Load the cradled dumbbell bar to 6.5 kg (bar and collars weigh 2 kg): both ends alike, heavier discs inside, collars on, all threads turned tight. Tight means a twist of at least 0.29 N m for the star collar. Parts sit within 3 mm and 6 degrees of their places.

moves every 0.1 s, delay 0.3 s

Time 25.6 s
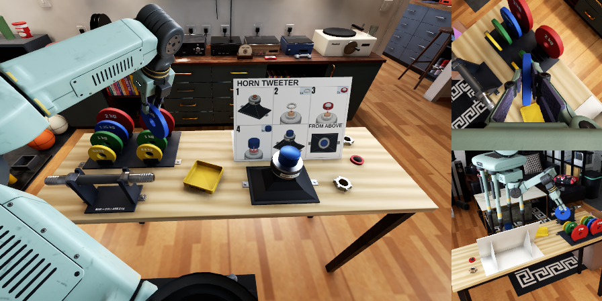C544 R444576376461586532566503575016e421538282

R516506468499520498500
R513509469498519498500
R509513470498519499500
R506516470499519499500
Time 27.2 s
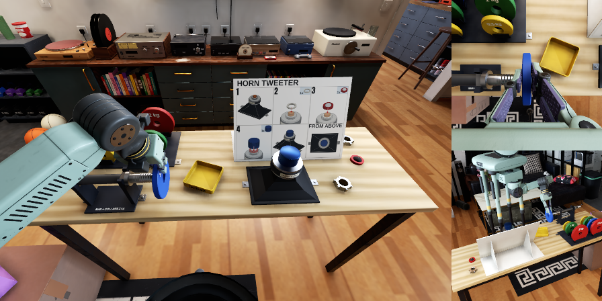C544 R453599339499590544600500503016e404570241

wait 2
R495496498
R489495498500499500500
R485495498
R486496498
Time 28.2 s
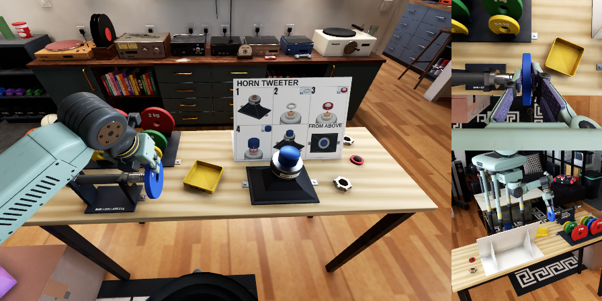C544 R448598339499590544600500504016e404571238

R476498498
R479498498
R488498499
R496501500499500500513
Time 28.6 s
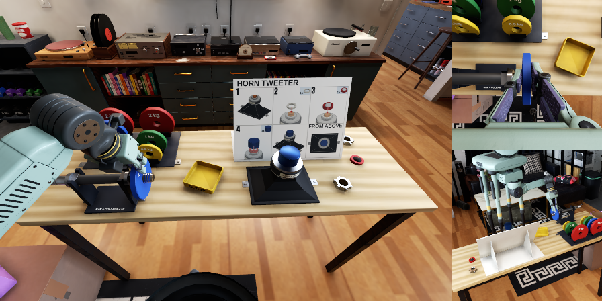C544 R438598339499590544600500504016e405574234

hold
hold
R500501500500500501500
hold
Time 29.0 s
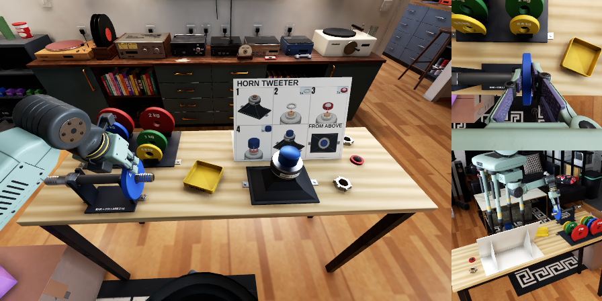C544 R433598339499590544600500504017e405575232

hold
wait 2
R501486500
R499471501500499500503
R493463510501493500500
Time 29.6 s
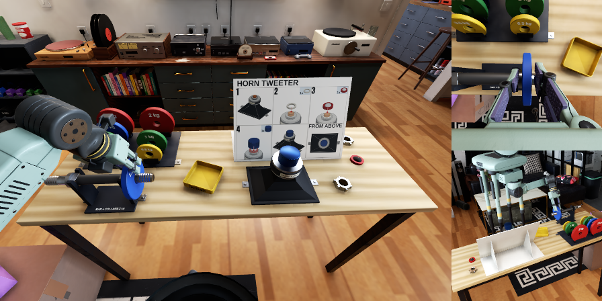C544 R433598339498590544600500504029e405575232

R486465521501485501500
R479477532502476502500
R473490540503470503500
R471499542503468503500
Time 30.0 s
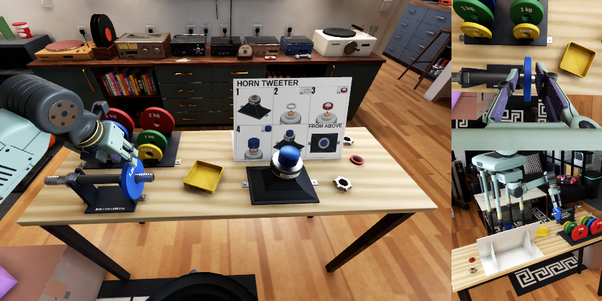C544 R432589340496590544600500507032e405568235

R470500543503467503500
R470500544503466503500e510482551
R471500542503467503500
R470500542503467504500
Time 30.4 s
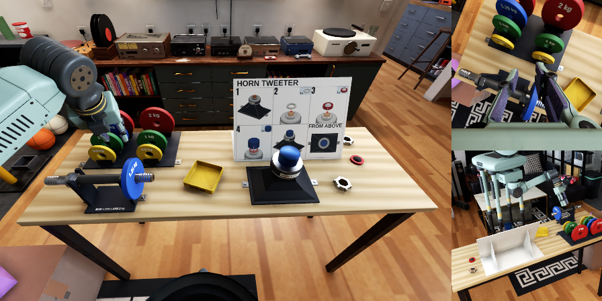C544 R422583355477588541589502545032e407555249

R470502543503467504500
R469506545503467504500
R469511545503468503500
R471517542503472503500
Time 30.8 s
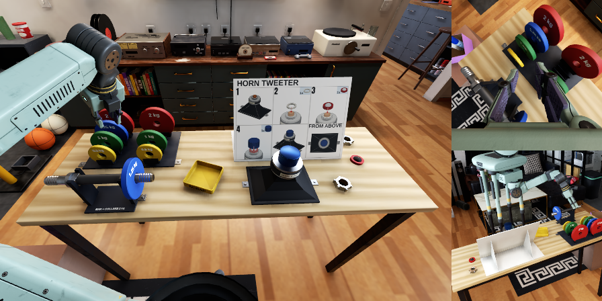C544 R410582373457586527558503581032e412548271

R473521539502476503500
R479521530502482503500
R486517520501488503500
R492510510501494502500
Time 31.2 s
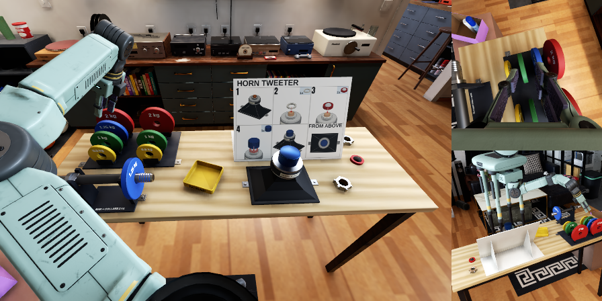C544 R397586391446584508517502599032e425550298

hold
hold
hold
hold
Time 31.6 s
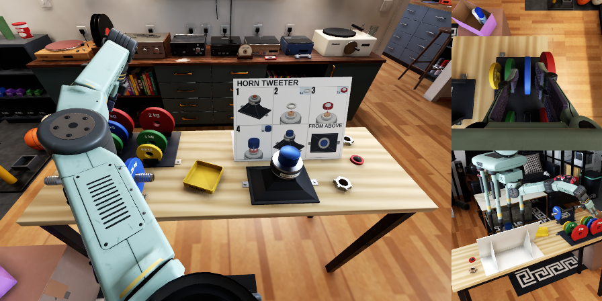C544 R391592401444583498497501600032e438556314

hold
hold
R494510500
R490520500
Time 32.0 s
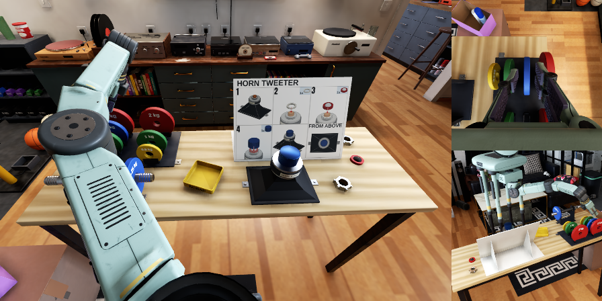C544 R391593401443582498497500600032e437556313

R489526500
R492526500
R496523500
R498520500
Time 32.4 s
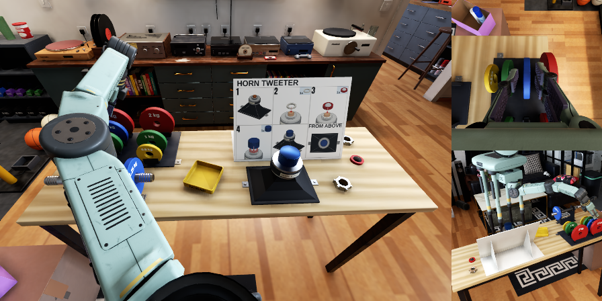C544 R388598401443582498497500600032e436558313

R499513500
hold
hold
R501499500500500500468
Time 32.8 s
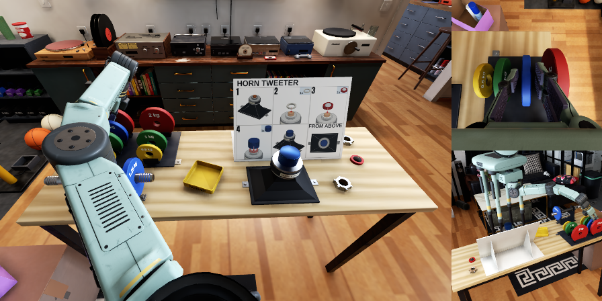C544 R386608401443582498497500600032e434562313

hold
hold
hold
hold
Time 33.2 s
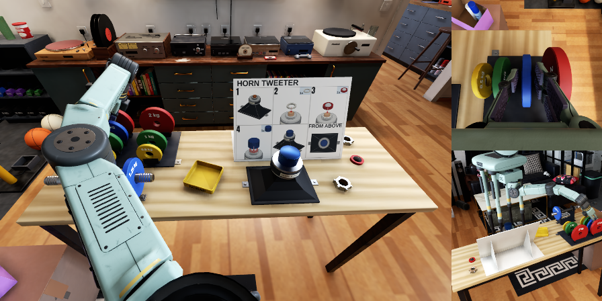C544 R387608401443582498497500600029e434563313

hold
hold
hold
hold
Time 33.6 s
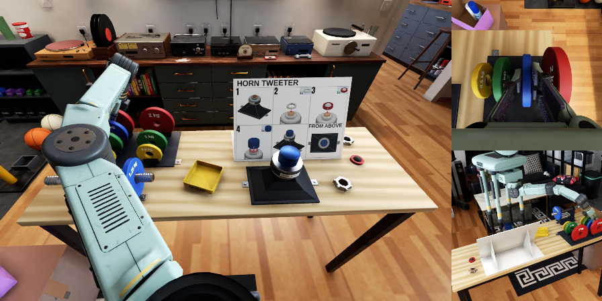C544 R387608401443582498497500600016e434563313

hold
R500487500
R500473500
R500457500
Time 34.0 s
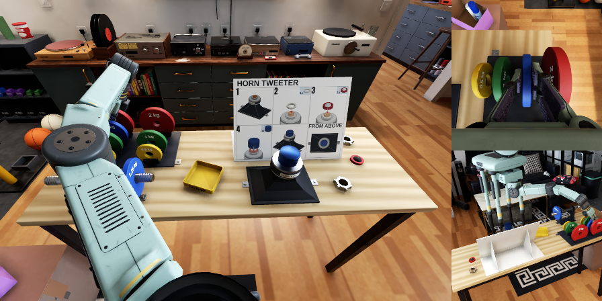C544 R387608401443582498497500600016e434563313

R502446498501501501500
R501444497500506501500
R499446496500512501500
R496456489500516500500
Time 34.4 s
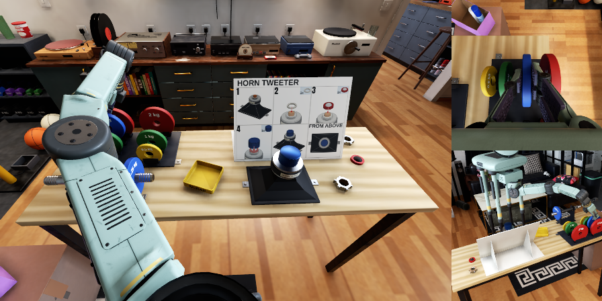C544 R387600401444583498497501600016e436559313

R494466483500518500500
R490478478500519500500
R488486474499520500500
R486493470499519500500
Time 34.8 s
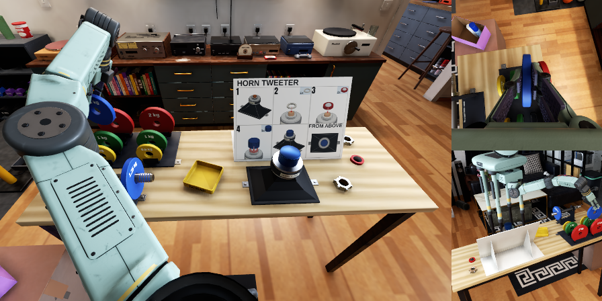C544 R386579398444583508515500599016e434549308

R485497467499519499500
R485500465500519499500
R485501465500519499500e477512451
R485501465499519500500e481514453
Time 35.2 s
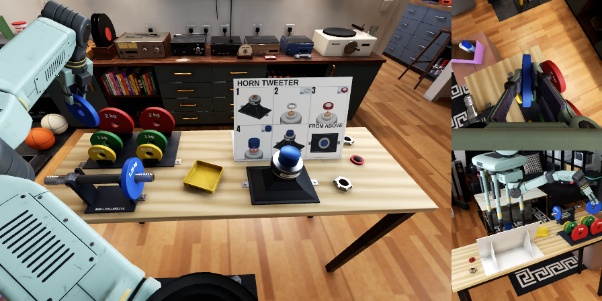C544 R380575387449583523543501590016e421545288

R484501465499519500500e485513456
R484500465500519499500e488512458
R485500466500519499500e491514461
R487503466499519500500e493516464
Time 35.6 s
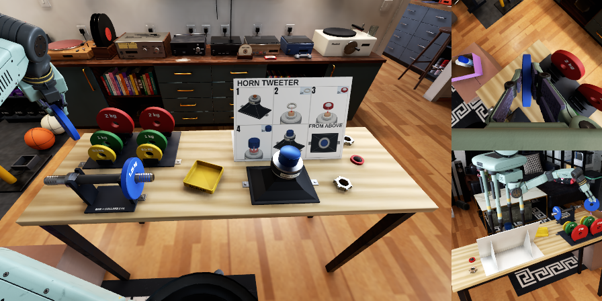C544 R374576375457583534563501577016e411549267

R489506466499519500500e495517466
R491508467499519499500e496519470
R493511468500519499500e497520472
R497516468500520500500e498522472
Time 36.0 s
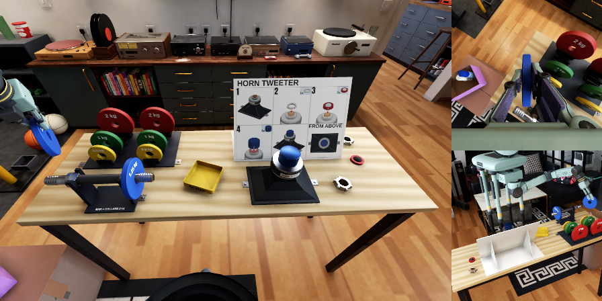C544 R367579359470584545584502554016e407556250

R501520470499519500500e500522474
R504523472499518500500e501523476
R507524475499517499500e502523479
R507521479499514499500e502520484
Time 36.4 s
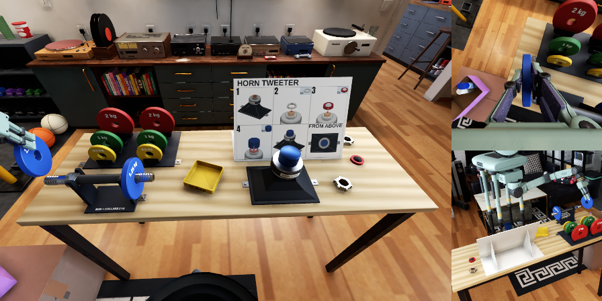C544 R365586346484585551596501528016e405565237

R506515486500509500500e502514488
R504506493500505500500e501505494
Re500500499
hold
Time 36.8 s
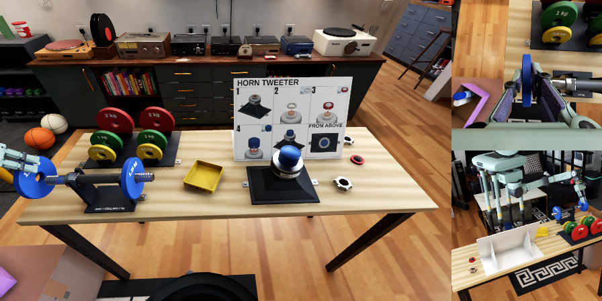C544 R366595337496585552600500508016e406575229

hold
hold
hold
hold
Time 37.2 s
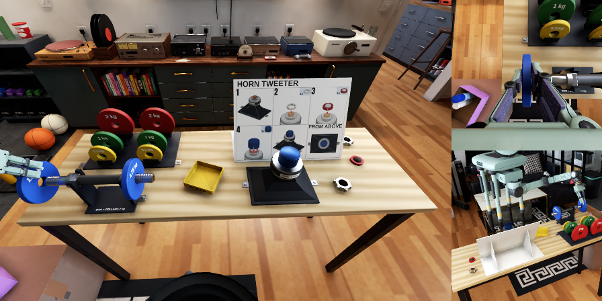C544 R367599336498585552600500503016e406578227

hold
hold
R501495498
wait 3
R507496499
R513496500
R515496500
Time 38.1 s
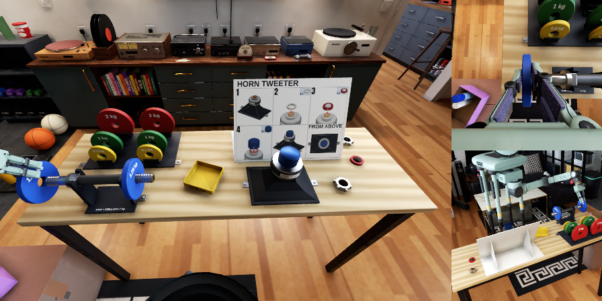C544 R367599335498585552600500503016e406578227

R514496499
R515496499
R518496499
R523496500
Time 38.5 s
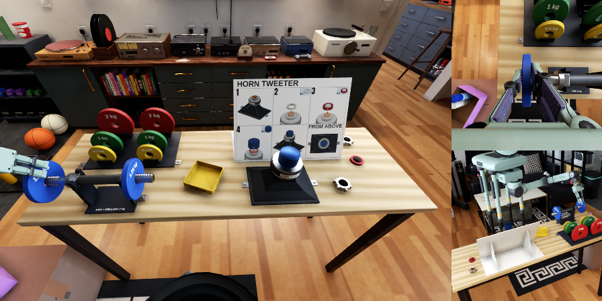C544 R372599336498585552600500503016e406578226

R527497500
R526497500
R521497499
R512497499
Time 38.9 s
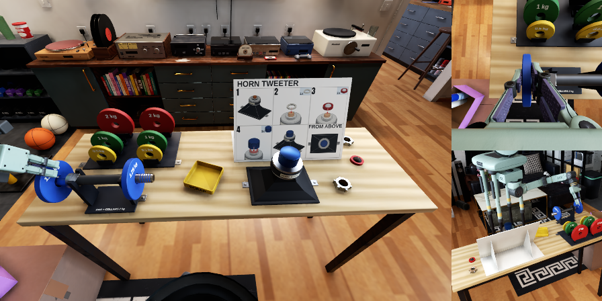C544 R380599336498585552600500503016e407578224

R504500499500500500513
hold
hold
R500501500
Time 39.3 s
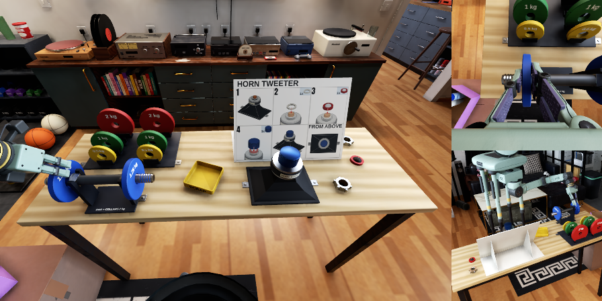C544 R387599336497585552600501504016e408578221

hold
hold
hold
R500500500
